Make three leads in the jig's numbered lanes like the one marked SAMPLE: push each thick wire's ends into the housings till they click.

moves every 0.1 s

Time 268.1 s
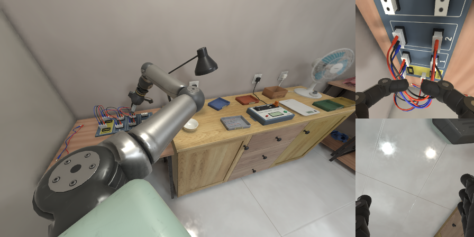C538 R620639205500600500429500571126t500425645i523574647m500574647r477574647e610534140 L423606410443581509518523404015t500517629i523398630m500484630r477399631e510552346 E545538

L481471465514459496500
L478472465514458498500r500499499e490466501
L474476465514458500500
L471479465514458502500
L469483467513458504500
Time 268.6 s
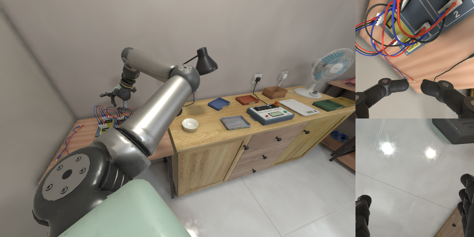C538 R620639205500600500429500571126t500425645i523574647m500574647r477574647e610534140 L411592391446583488577543454015t500517629i523398630m500485630r477397629e503535347 E545538

L465486467513457505500
L463491470512459507500
L461494470512458509500e468481507
L459497472511458511500e466484507
L458500473511459512500
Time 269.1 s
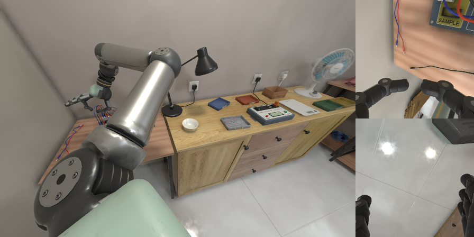C538 R620639205500600500429500571126t500425645i523574647m500574647r477574647e610534140 L391587374452581467576557532015t500517629i523398630m500485630r477397629e487525351 E545538

L458505475510460514500
L459508476509461516500
L459512476509461518500
L460517477508462519500
L461522479507462521500
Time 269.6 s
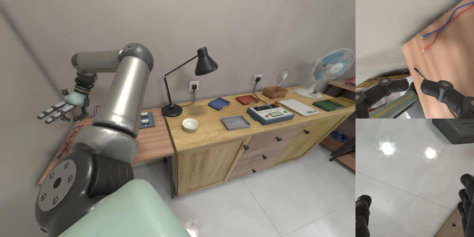C538 R620639205500600500429500571126t500425645i523574647m500574647r477574647e610534140 L369592361461576448512561578015t500517629i523398630m500485630r477397629e464523355 E545538

L463528482507462523500
L467533484506464524500
L470537486505465525500
L472539488504466526500
L473541489503467526500
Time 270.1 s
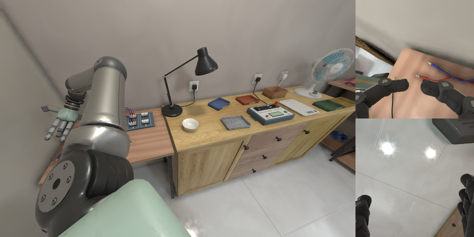C538 R620639205500600500429500571126t500425645i523574647m500574647r477574647e611534140 L351610352471566431435540565015t500517629i523398630m500485630r477397629e439534356 E545538

L475538490502473524500
L479535490502479521500
L487528493501487513500
L494521496501495505500
L498511498
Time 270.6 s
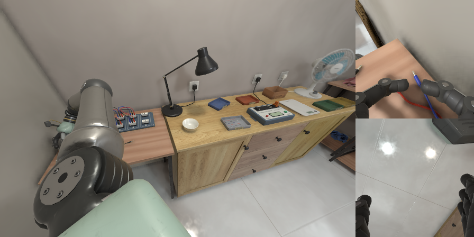C538 R620639205500600500429500571126t500425645i523574647m500574647r477574647e611534140 L342628348477560423409514538015t500517629i523398630m500485630r477397629e424550353 E545538

hold
hold
L500499499
L500501499
L499507495
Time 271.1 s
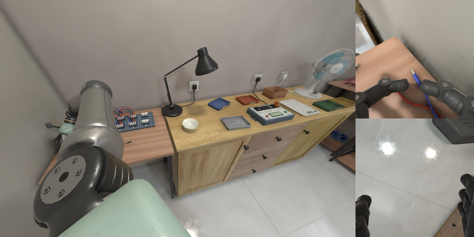C538 R620639205500600500429500571126t500425645i523574647m500574647r477574647e611534140 L342630348477560424409514539015t500517629i523398630m500485630r477397629e423551353 E545538

L497513491501500499500
L496516489502500499500
L496517490
L498514493501500500500
L498509496501500500500
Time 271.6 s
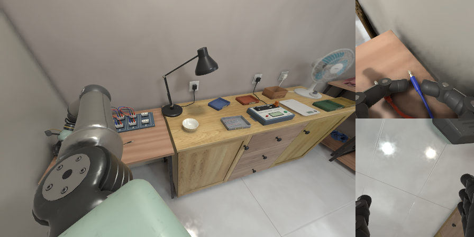C538 R620639205501600500429500571126t500425645i523574647m500574647r477574647e611534140 L341638344477561424409514539015t500517629i523398630m500485630r477397629e421555352 E545538

L499505497
Lt500499501m500501500
L501504498t500496501m500505500
hold
Lm500505500
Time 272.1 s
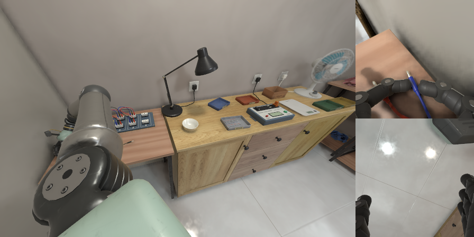C538 R620639205500600500429500571126t500425645i523574647m500574647r477574647e611534140 L340638344477562425409513539008t500514628i523398630m500488630r477397628e421555352 E545538

Lt500497501m500505500
Lt500497501m500505500
Lt500502501m500501500
Lt500496498i500502502m500508494r500504503
Lt500491494i500506505m500516487r500506505
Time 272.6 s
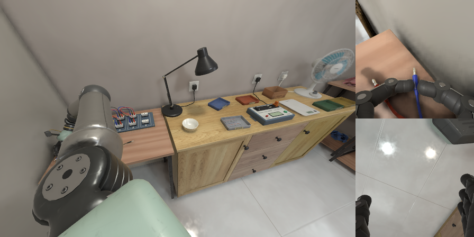C538 R620639205500600500429500571126t500425645i523574647m500574647r477574647e611534140 L340638344477562425409513539002t500512627i523399630m500492630r477397629e420555352 E545538

Lt500487491m500521483r500506505
L501502499i500506505m500520485r500506505
L501495499t500485491i500506505m500522484r500506505
L500488499i500507505r500506505
L500481499i500507505r500506505
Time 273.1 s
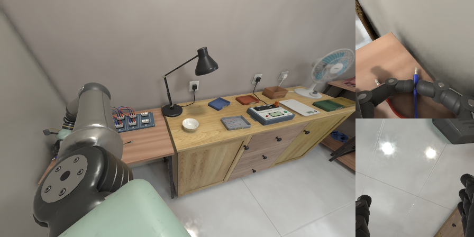C538 R620639205501600500429500571126t500425645i523574647m500574647r477574647e611534140 L340636344477562425409514539002t500512628i523407637m500492630r477403633e421553352 E545538

L500479498t500489493i500505504m500519487r500506505
L500485499t500492495i500507504m500514491r500507505
Lt500494496i500503502m500511493r500507504
Li500499500r500507504
Lr500507504
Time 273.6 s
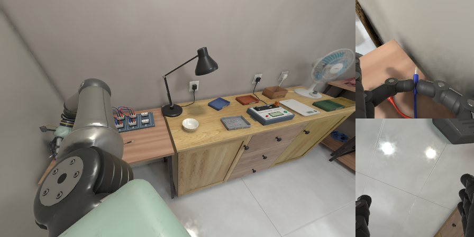C538 R620639205501600500429500571126t500425645i523574647m500574647r477574647e611534140 L340630344477562425409514539002t500512628i523415642m500492630r477413640e423549352 E545538

L501498498500501499500r500507504
L506488495500505495500i500499499r500507504
L512476492500510491500i500502501
L519464489500516486500
L524456487499521483500i500503502r500502501
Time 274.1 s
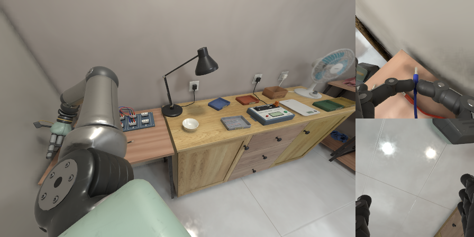C538 R620639205501600500429500571126t500425645i523574647m500574647r477574647e611534140 L346619340474566429422528555002t500512628i523414642m500492630r477421645e432540355 E545538

L527452487498524481500t500493496m500512493r500501500
L529450489497527480500t500491495m500514491
L532453496497529479500t500490493m500517489r500501500
L535456503496531478500t500488492i500499499m500519487e552478496
L537462510495533479500t500487490m500521484e549483493
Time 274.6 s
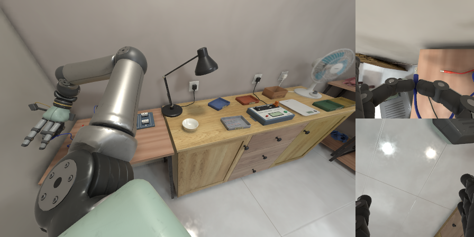C538 R620639205501600500429500571126t500425645i523574647m500574647r477574647e611534140 L364594339465574442477553582002t500512629i523416643m500492631r477422645e461525356 E545538

L539467516494534480500t500485489i500500499m500523482e548488491
L539472522493534481500i500502501
L539476526492536482500t500484489i500504502m500524482
L538481526492537483500i500505502
L536484526491539484500
